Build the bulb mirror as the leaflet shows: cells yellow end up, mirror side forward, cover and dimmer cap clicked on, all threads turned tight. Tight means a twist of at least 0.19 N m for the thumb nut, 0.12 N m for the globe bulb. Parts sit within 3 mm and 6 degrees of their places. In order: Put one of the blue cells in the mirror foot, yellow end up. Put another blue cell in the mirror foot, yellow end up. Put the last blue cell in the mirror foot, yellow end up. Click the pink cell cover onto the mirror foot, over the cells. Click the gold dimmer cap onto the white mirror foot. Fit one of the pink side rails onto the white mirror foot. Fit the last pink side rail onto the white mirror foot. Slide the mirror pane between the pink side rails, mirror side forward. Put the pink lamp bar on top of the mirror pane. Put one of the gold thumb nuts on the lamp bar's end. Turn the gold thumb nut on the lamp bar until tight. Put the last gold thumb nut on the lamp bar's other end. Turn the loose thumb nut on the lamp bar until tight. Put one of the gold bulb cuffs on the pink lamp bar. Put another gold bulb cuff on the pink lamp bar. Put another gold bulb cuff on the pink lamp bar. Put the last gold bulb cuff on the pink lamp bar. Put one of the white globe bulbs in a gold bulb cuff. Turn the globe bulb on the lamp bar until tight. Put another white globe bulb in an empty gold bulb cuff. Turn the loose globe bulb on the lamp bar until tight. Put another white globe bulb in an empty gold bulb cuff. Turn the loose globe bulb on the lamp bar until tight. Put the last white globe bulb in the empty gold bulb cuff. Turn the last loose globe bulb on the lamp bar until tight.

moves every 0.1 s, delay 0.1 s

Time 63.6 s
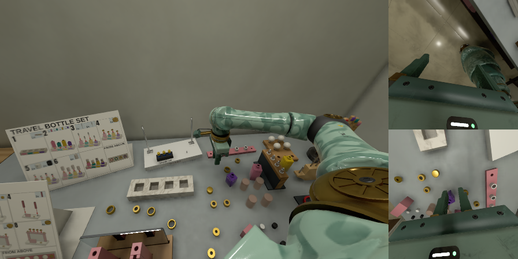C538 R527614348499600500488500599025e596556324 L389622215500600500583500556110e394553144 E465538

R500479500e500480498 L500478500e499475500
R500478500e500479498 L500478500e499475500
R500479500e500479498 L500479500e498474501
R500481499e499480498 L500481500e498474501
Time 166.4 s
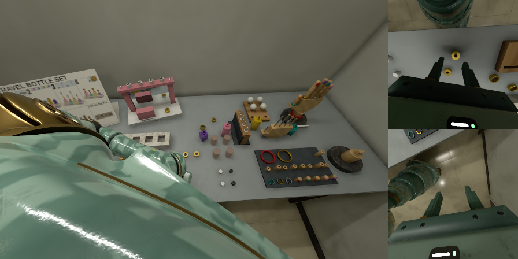C556 R623595238500600500600500492055e624534166 L485650285500600500403500526044e418587310 E535556

L499502496500507500500
L500500499
hold
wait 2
L498509501
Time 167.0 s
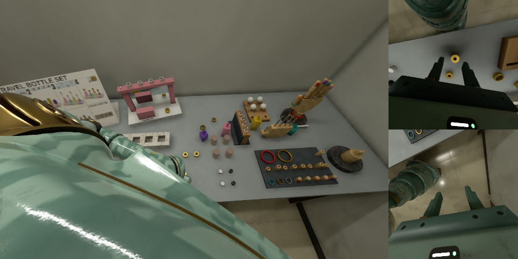C556 R623595238500600500600500492055e624534166 L485650283500600500406500535044e418588310 E535556

L497518502
L497520503
L499518502
L500513500
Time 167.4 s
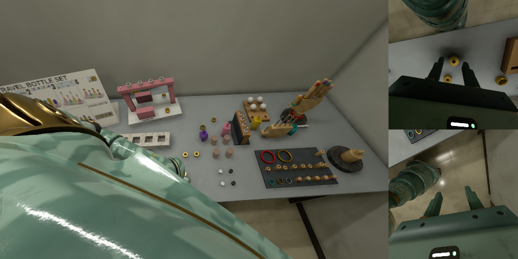C556 R623595238500600500600500492055e624534166 L484656284500600500406500535044e418588309 E535556

L500507499
L500503500
hold
hold
